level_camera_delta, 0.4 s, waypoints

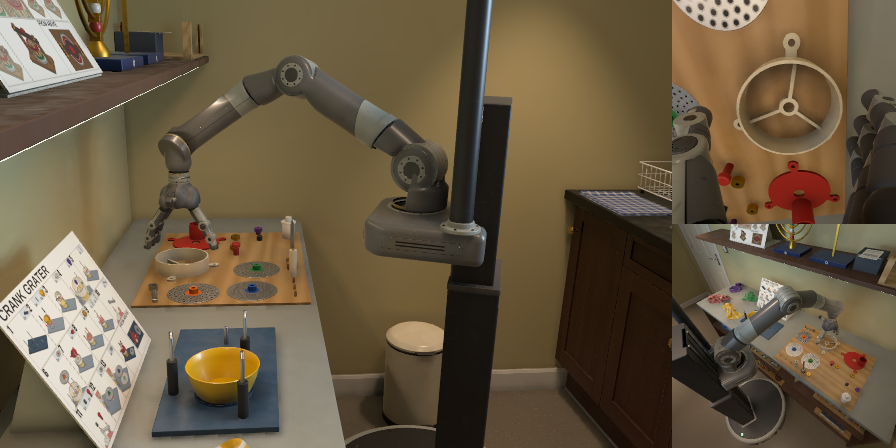R -429 572 1733, 0 100 -1, -99 0 13, 152, tips 0 -93 176, 30 91 178, 0 91 178, -30 90 178. Base. Camera 672, 1 28 96, 100 -3 0

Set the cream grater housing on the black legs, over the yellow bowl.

R492515517501502501500t500500500i500500500m500500500r500500500 B500500500
